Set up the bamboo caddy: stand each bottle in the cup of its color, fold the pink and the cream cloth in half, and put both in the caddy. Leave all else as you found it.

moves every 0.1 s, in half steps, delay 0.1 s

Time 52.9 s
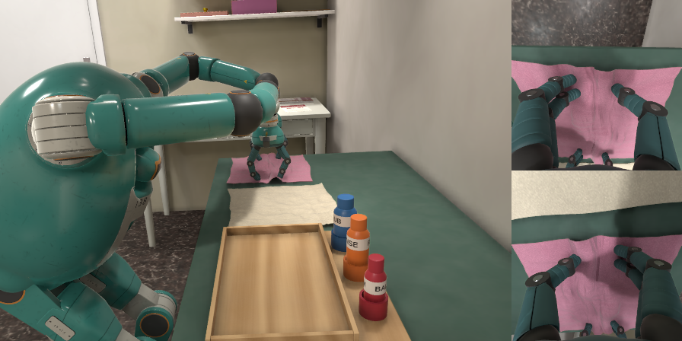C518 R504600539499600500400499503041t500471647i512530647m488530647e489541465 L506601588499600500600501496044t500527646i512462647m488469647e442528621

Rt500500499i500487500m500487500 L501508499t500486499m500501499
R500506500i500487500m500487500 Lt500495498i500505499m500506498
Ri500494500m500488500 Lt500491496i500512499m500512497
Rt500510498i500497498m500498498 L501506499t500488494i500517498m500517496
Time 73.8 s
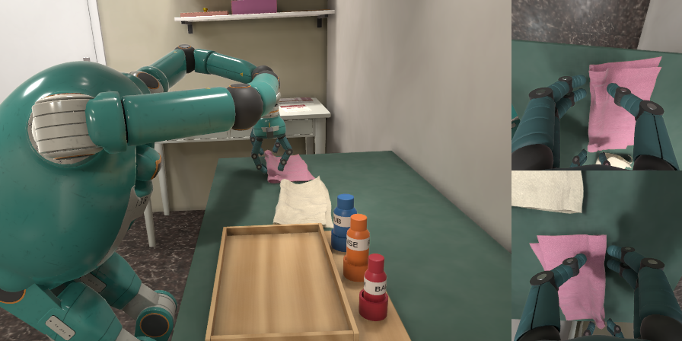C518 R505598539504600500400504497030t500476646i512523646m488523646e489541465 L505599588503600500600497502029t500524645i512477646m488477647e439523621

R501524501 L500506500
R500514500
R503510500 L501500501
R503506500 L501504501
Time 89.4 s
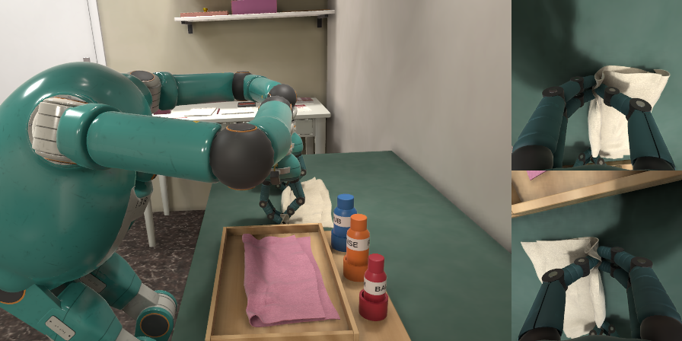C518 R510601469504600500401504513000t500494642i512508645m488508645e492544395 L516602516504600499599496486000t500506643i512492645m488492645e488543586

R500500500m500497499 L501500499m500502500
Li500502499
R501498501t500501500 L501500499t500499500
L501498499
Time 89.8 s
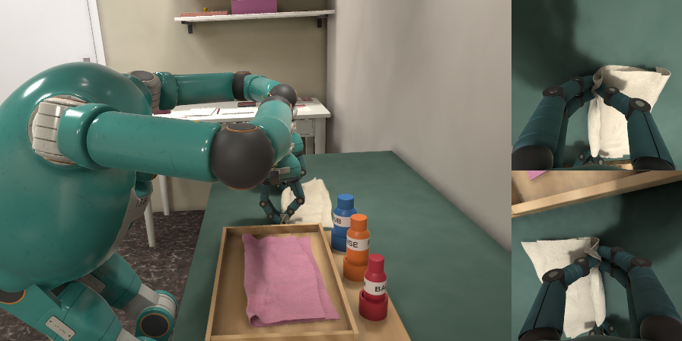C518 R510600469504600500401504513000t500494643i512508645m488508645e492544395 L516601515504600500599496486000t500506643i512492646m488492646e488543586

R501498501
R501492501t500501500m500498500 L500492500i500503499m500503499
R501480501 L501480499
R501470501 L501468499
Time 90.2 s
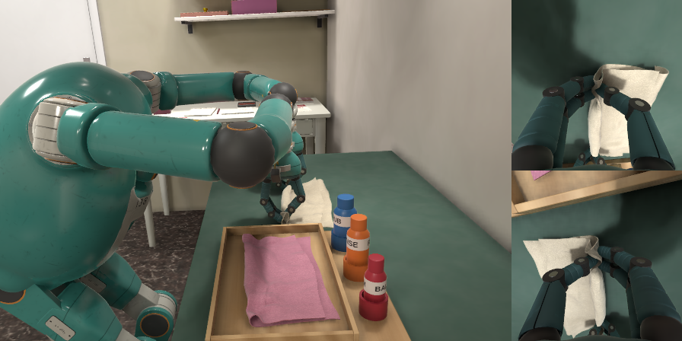C518 R510597469504600500401504513000t500494643i512508645m488508646e492543395 L517598515504600499599496486000t500506644i512492646m488493646e488542586

R503462500 L503460500
R504462498499500499500 L503464500499500499500
R503470500m500498499 L501472499
R500484500 L500482500
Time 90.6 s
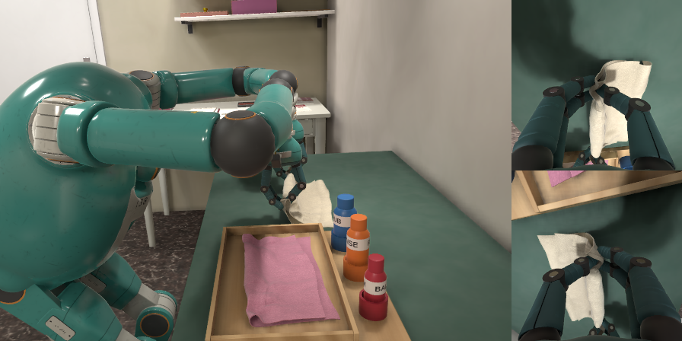C518 R511591469505600499401505513000t500494643i512508645m488508646e492539396 L517592515505600499599495486000t500506644i512492646m488493646e488538586

R500494500
hold
hold
R503480497500500497500 L501480496500500497500
R505456491500498494500 L501456490500498494500
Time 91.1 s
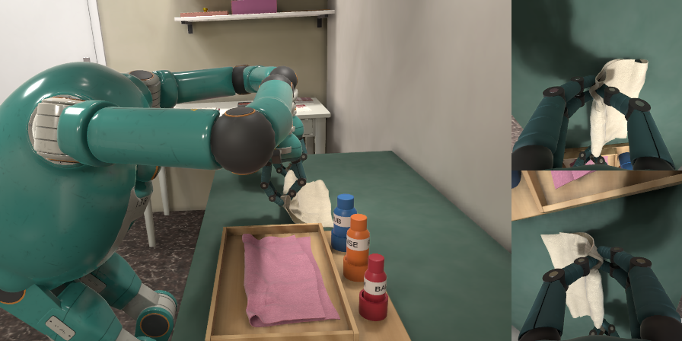C518 R511590469505600499401505513000t500494643i512508645m488508646e492538396 L517591515505600499599495486000t500506644i512492646m488493646e488537585

R508428485500496492500 L502430486500496492500
R512410481499496489500 L502412483501496490500
R515402478499494489500e488444486 L503402479499494489500
R514402472498494487500 L503402473498494487500
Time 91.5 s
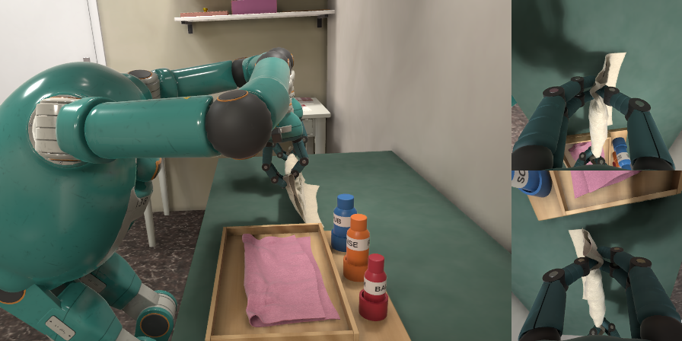C518 R513573466512599499401512511000t500494643i512508645m488508646e490528393 L518574512512599499599488489000t500506644i512493646m488493646e489528582

R513410455498496487500e469430469 L505410456499494489500
R514424437498496490500e458440451 L506422437499496489500e516440441
R514452416498496493500e453472436 L506450416500496492500e514440429
R515476403500496494500 L508474402498496493500e517456413
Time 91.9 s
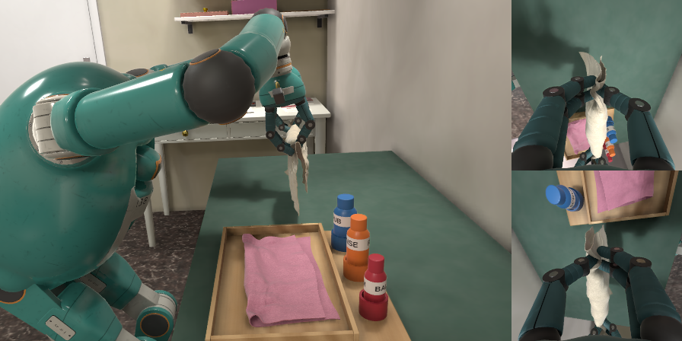C518 R517554452521598499402521506000t500494643i512508645m488508646e482517383 L520555498521598499597479494000t500506644i512493646m488493646e492516570

R514492399500496494500 L509492398500496494500e521484403
R512498397 L509498398e517492402
R512500395498498496500 L508500396498498496500
R512502395498496496500 L508500393500498494500
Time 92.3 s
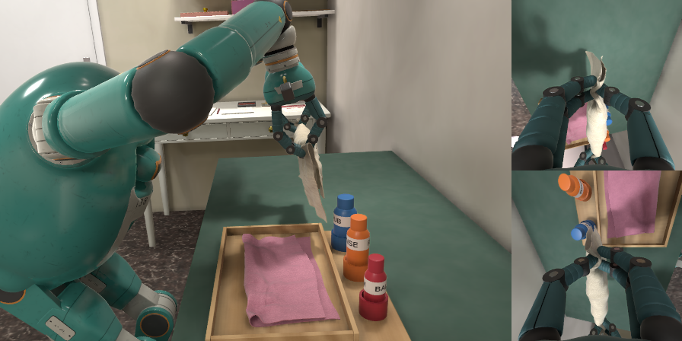C518 R520553432524597499403524504000t500494643i512508645m488508646e468518367 L521554478524597499597476496000t500506644i512493646m488493646e495513548

R511500396498496496500 L508502396500498494500
R512500395498498496500 L508500396498498496500
R512500397500498494500 L508500396498496496500
R512500397 L508500396500496494500
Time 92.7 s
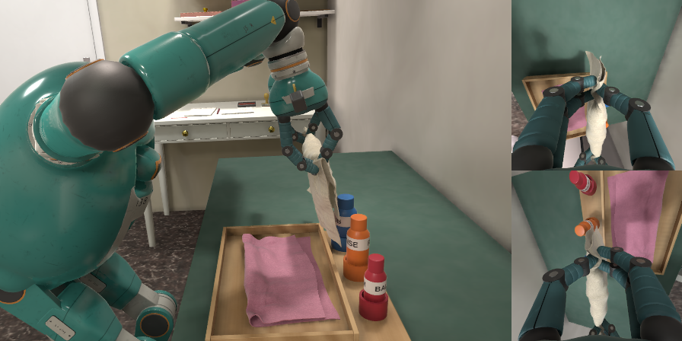C518 R523553409527596499404527502000t500494643i512508645m488508646e453518357 L523554455527596500596473498000t500506644i512493646m488493646e493512525

R510500403500498497500 L508500405500498494500
R510500417500498497500 L507500418498498496500
R508500440498498496500 L507500439
R505500459 L505500459
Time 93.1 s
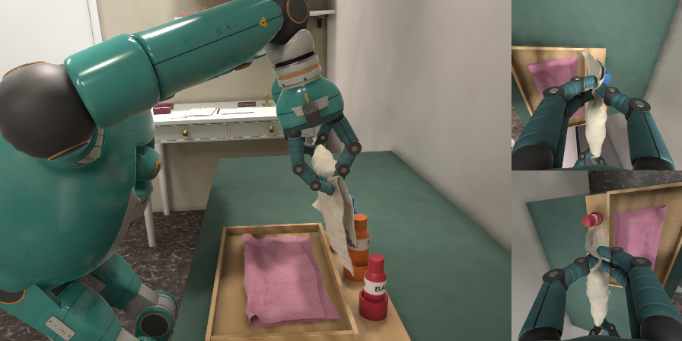C518 R525553389530595500405530501000t500494643i512508645m488508646e444518353 L524554436530596500596470500000t500507644i512493646m488493646e484512504

R502500480 L502500480500500497500
hold
L501500501499500499500
hold
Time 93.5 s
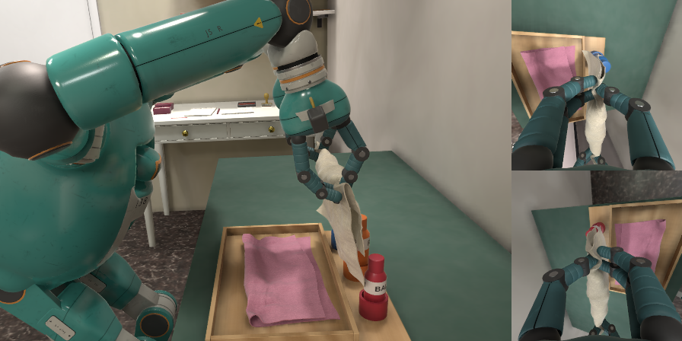C518 R525553385531595500405531500000t500494643i512508645m488508646e442517353 L525554432531595500595469500000t500507644i512493646m488493646e482512501

hold
hold
hold
hold
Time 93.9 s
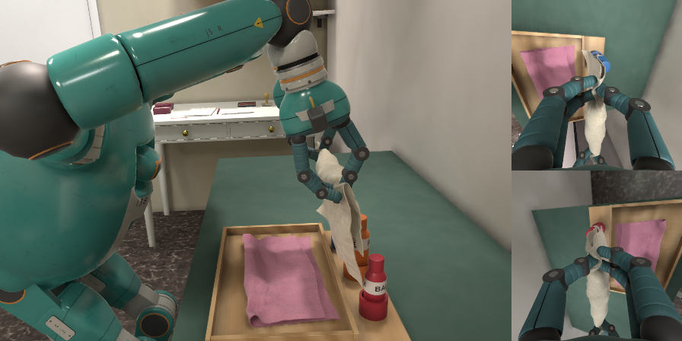C518 R525553385531595500405531500000t500494643i512508645m488508646e443517353 L525554432531595500595469500000t500507644i512493646m488493646e483512501

R493506499 L492506500
R483512501 L483514501
R473524500 L473524500
R466534499501500501500 L467534500
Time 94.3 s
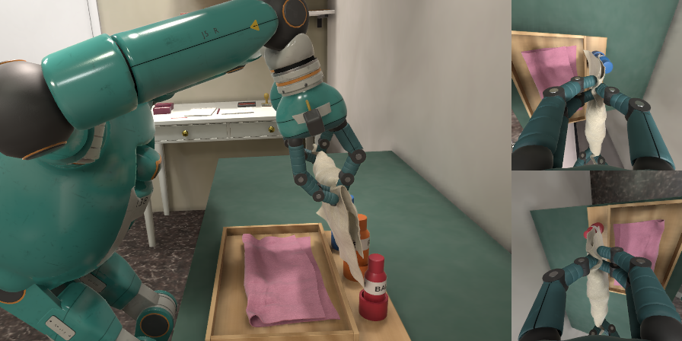C518 R522556385531595499405531500000t500494643i512508645m488508646e439517352 L522557432531595500595469500000t500507644i512493646m488493646e484513503

R463540502 L463542499
R463544502 L465544500
R465544500 L466542502
R469542499 L469542501
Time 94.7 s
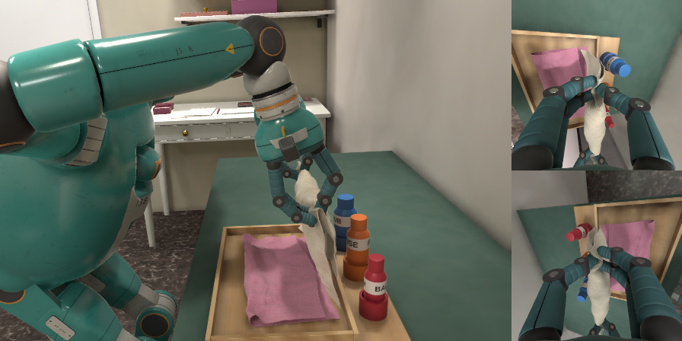C518 R514565386530595500405530500000t500494643i512508645m488508646e430515351 L514566432531595500595469500000t500507644i512493646m488493646e487517506

R482538499501500499500 L482538499
R494534500501498496500 L494534500501500499500
R503532500500498494500 L503532500501500493500
R506532500500500492500 L504532498500500492500
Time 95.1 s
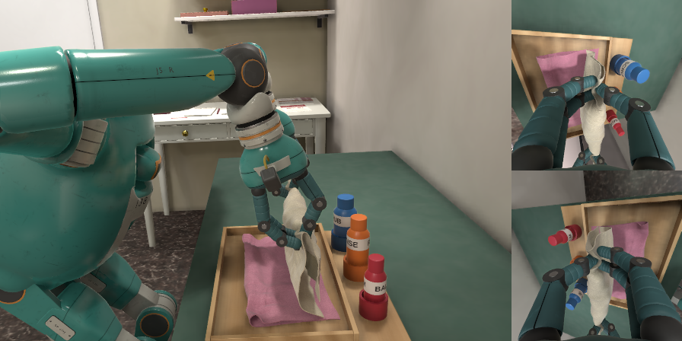C518 R512572386532595500405532500000t500494643i512508645m488508646e426514351 L512573432532595500595468500000t500507644i512493646m488493646e488521507

R492536500501500490500 L492536500500500492500
R472540501500500492500 L473542500500500492500
R457544499500500494500 L459546501
R450550501 L452550499
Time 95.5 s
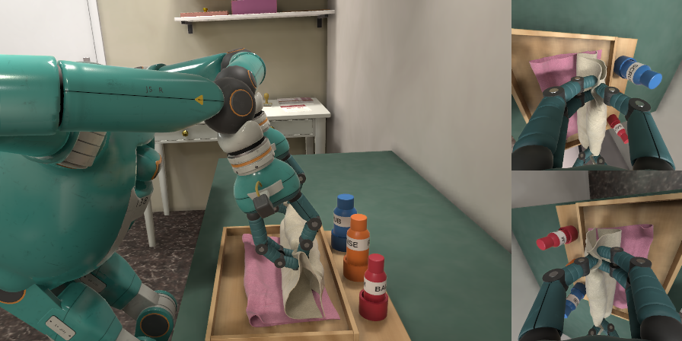C518 R509580386538592500408538500000t500494643i512508645m488508646e420511351 L508581432539592500592461500000t500507644i512493646m488493646e489524507

R452548499501500501500 L453550501501500501500
R456542501502500504500e479496502 L457544499502500504500
R465534500500500506500 L466534499500500506500
R473524500499500504500 L473526500
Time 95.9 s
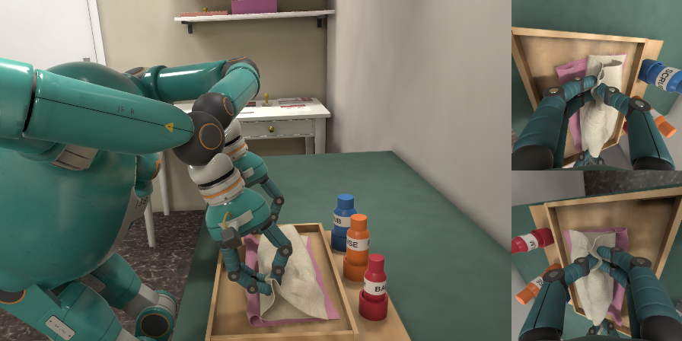C518 R499590386537593501407537500000t500494643i512508645m488508646e415509352 L499591432537593500593463499000t500507644i512493646m488493646e489529505

R486512501 L486512501500500503500
hold
R500502500 L500500500
hold
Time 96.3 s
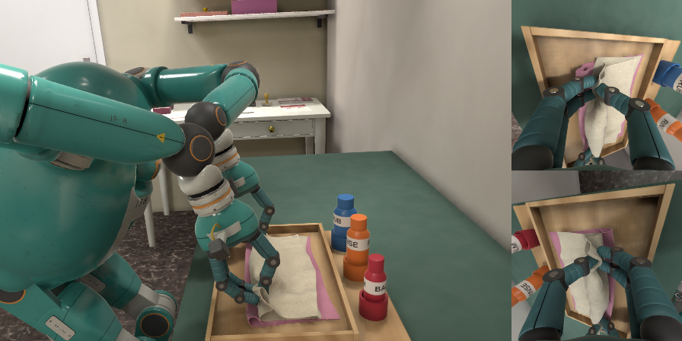C518 R496593386536593500407536500000t500494643i512508645m488508646e414509352 L496594432535593500593465499000t500507644i512493646m488493646e489530505

hold
R500498500t500501500 L500498500i500502499m500502499
R500496500t500496501i500503500m500503500 L500496500t500504501i500497500m500497500
Rt500488502i500510501m500510501 Lt500512502i500490501m500489501
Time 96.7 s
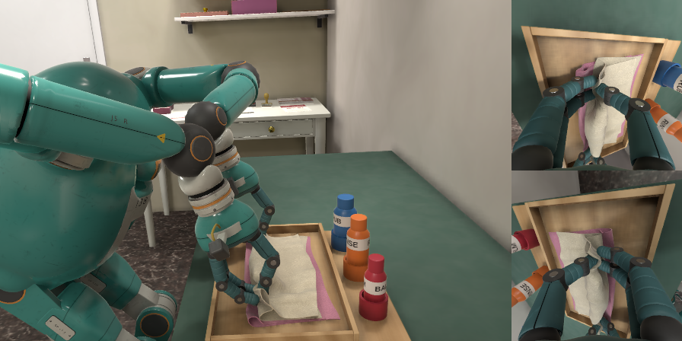C518 R496592386536593500407536500000t500493644i512508645m488508646e414509352 L496593432535594500594465499000t500507644i512492646m488493646e489530505

Rt500483502i500514501m500515501 Lt500517502i500485501m500485501
Ri500512501 Lm500487501
hold
hold
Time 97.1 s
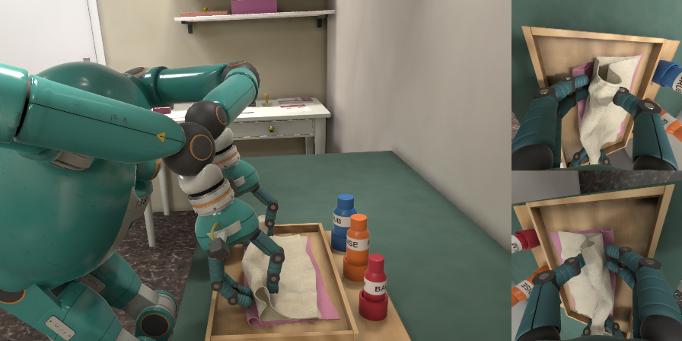C518 R496592386536593500407536500028t500477646i512522646m488522647e414509352 L496593432535594500594465499028t500523646i512478647m488478647e489530505

hold
hold
hold
hold
R493496499500500508500t500499500i500501500m500501500 L492496500499500507500i500499500m500499500
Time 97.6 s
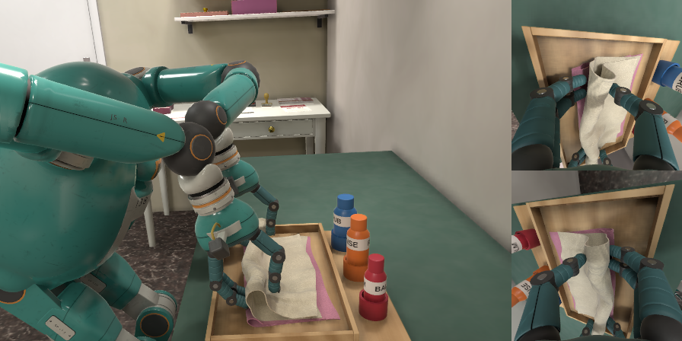C518 R496592386536593500407536500030t500476646i512523647m488523647e414509352 L496593432535594500594465499030t500524646i512477647m488477647e489530505

R484492499501500517500t500490500i500510500m500510500 L483492501499500516500t500509500i500491500m500491500
R476488500500500521500t500482500i500518500m500518500 L476488500501500520500t500517500i500483500m500483500
R467488500500500521500t500476500i500524500m500524500 L470486500500500521500t500524500i500476500m500476500
R465484500500500521500t500474500i500527500m500527500 L465484500500500521500t500527499i500473499m500473499
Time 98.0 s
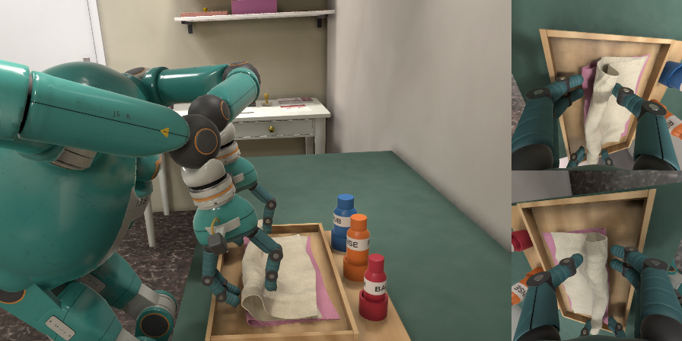C518 R491590385522597500403522500061t500460646i512538647m488538647e415509352 L490591432522597500597478500059t500539646i512463647m488463647e489530506

R467480500499500518500 L466482502501500520500t500520499i500479499m500480499
R473472500501500514500t500489499 L472472499501500514500m500488499
R479464500501502511500 L479462500499500510500i500495500
R490448499 L489446501500500506500
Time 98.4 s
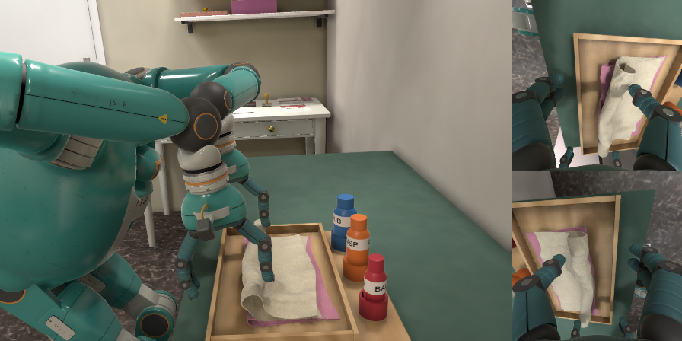C518 R485585386512599500401512500097t500442646i512557647m488557647e412508352 L484586432512599500599488500098t500558645i512443646m488443647e489529506

R500434500 L500432500
R508426500 L508426500501500499500
R514428499500500497500e503508497 L513428501500500497500
R516442501 L514442499498500496500
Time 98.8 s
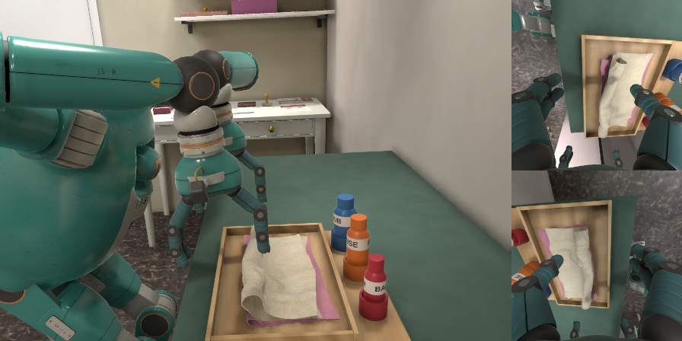C518 R485570385511599500401511500099t500441645i512557647m488557647e411508353 L485572432511599500599489500100t500559645i512442647m488443647e488520506

R513462501498500496500 L511462499500500494500
R506482500500500497500 L506480500
R501494499
hold
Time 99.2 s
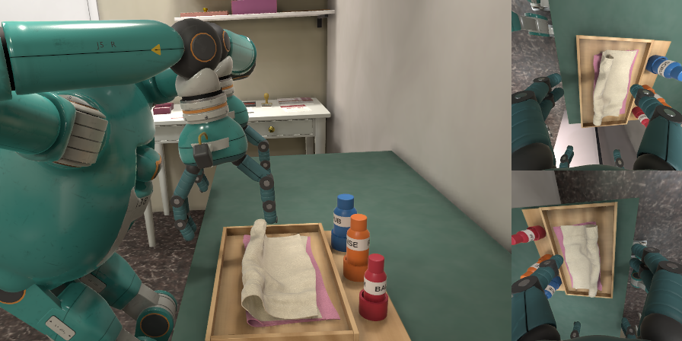C518 R487563386513599500401513500099t500441645i512557647m488557647e412508352 L487564432514599500599486500100t500559645i512442647m488443646e487517506

hold
hold
R500526500500500508500 L503522506501500511500
R497550500499500518500 L508544510501500520500
R501566499498500526500 L516558506500500524500
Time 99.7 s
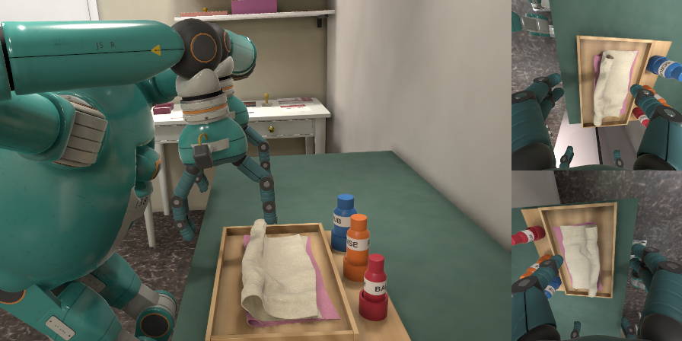C518 R487567385509600500400509500099t500441645i512557647m488557647e415509352 L487568433509600500600491500100t500559645i512442647m488442646e488521507

R503570497500500527500 L516562501498500526500
R500568497500500524500 L508562500500500524500
R497562497499500518500 L500558500501500520500
R484548499499500513500 L486548501499500513500
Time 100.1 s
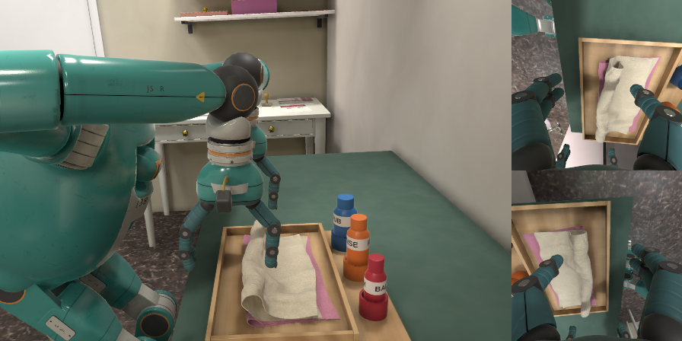C518 R487582385490600500400490500099t500441645i512557647m488557647e427514351 L489581433491600500600509500100t500559645i512442647m488442646e490532508

R473534500500500506500 L470538500499500507500
R465524500500500503500 L459530501
R462522500 L452528499
R462522500 L455528499
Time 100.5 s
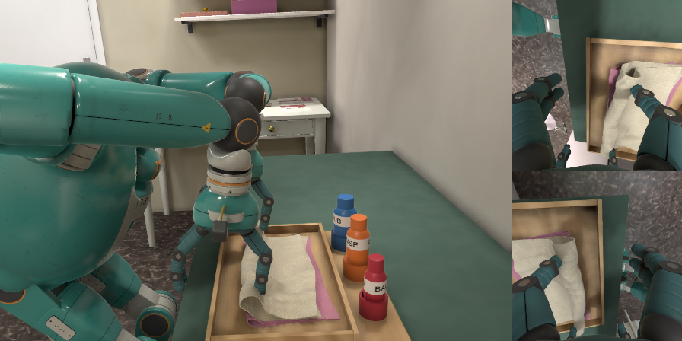C518 R481589385485599500401485500099t500441645i512557647m488557647e424513351 L482589433486599500599514500100t500559645i512442647m488442646e491537508

R467518500 L465522500
R482510499 L480514501
R494504500
L500500500
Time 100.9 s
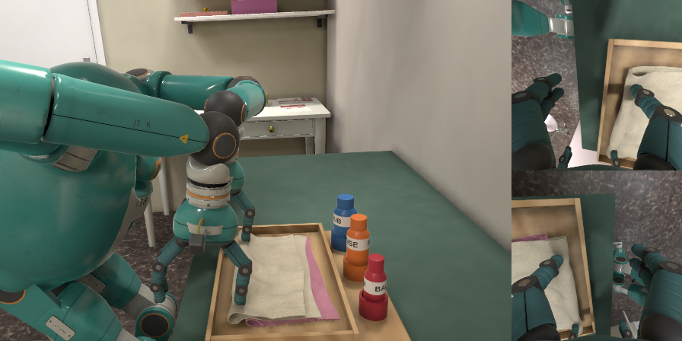C518 R475592385486599500401486500099t500441645i512557647m488557647e420511351 L475593433486599500599514500100t500559645i512442647m488442646e491539508

hold
R500496500 L500496500
R500482500 L500484500
R500464500 L500466500
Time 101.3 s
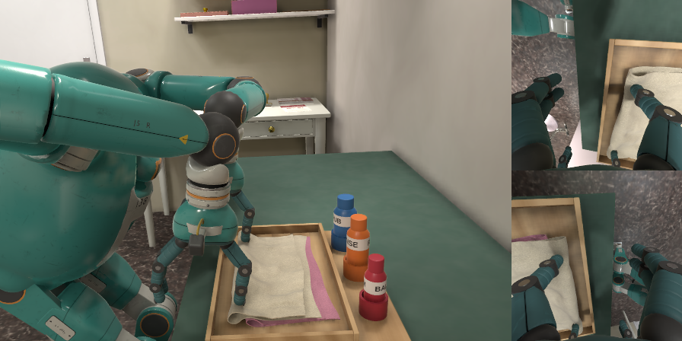C518 R475592385485599500401485500099t500441645i512557647m488557647e420510351 L475592433486599500599514500100t500559645i512442647m488442646e491538508

R503444500500500497500 L501446501501500499500
R506430500501500496500e477494501 L503430500501500496500
R508420500500500494500e483498501 L506420500501500493500
R510418501500500492500 L508418500500500492500
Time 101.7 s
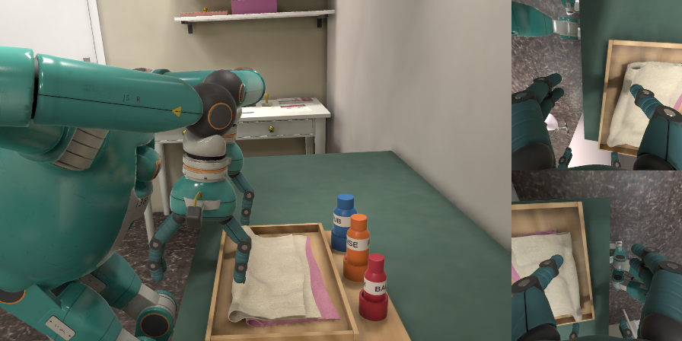C518 R476579385488599500401488500099t500441645i512557647m488557647e416509352 L476580433488599500599512500100t500559645i512442647m488442646e490529507

R510422501 L511422499500500494500
R508432500501500496500 L510432501500500494500
R508452500 L507450501
R506468500 L506466500
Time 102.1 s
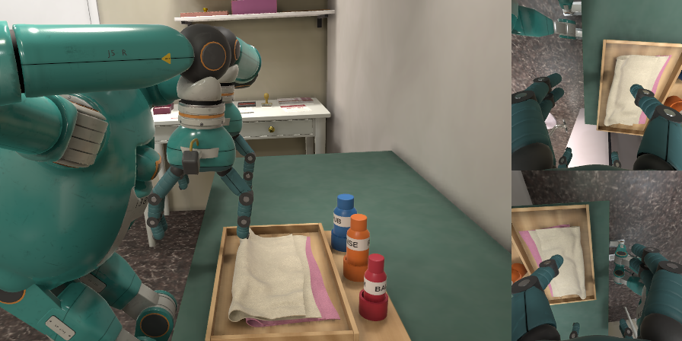C518 R478563385493600500400493500099t500441645i512557647m488557647e415508352 L478564433493600500600507500100t500559645i512442647m488442646e488520507

R503484500 L503484500e496484499
Le499492501
hold
hold
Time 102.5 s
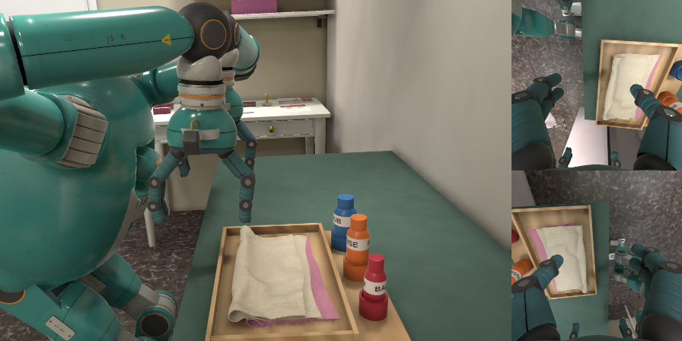C518 R478559385493600500400493500099t500441645i512557647m488557647e415508352 L479560433493600500600507500100t500559645i512442647m488442646e487518507

hold
hold
hold
hold
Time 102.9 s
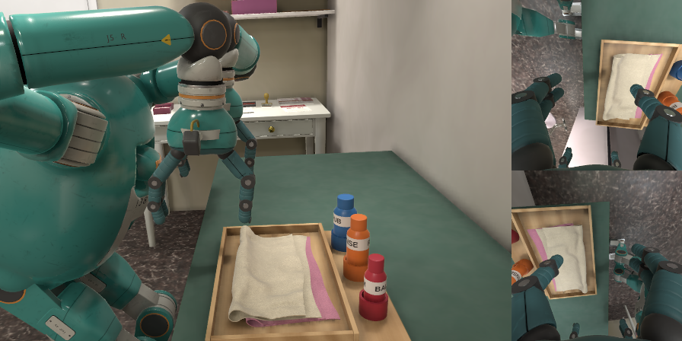C518 R478560385492600500400492500099t500441645i512557647m488557647e415508352 L479561433493600500600507500100t500559645i512442647m488442646e487518507

hold
hold
hold
hold
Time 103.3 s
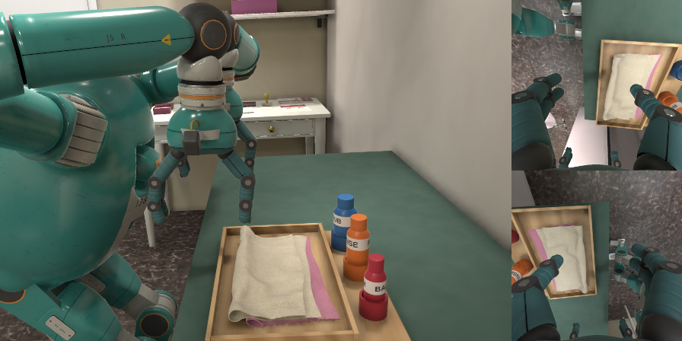C518 R478560385492600500400492500099t500441645i512557647m488557647e415508352 L479561433493600500600507500100t500559645i512442647m488442646e487518507

hold
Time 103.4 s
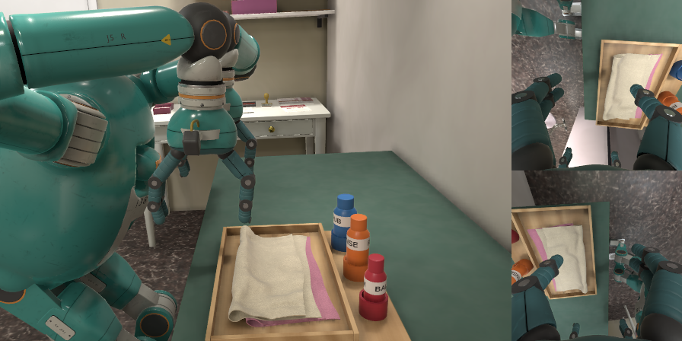C518 R478560385492600500400492500099t500441645i512557647m488557647e415508352 L479561433493600500600507500100t500559645i512442647m488442646e487518507

hold
hold
hold
hold
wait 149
done
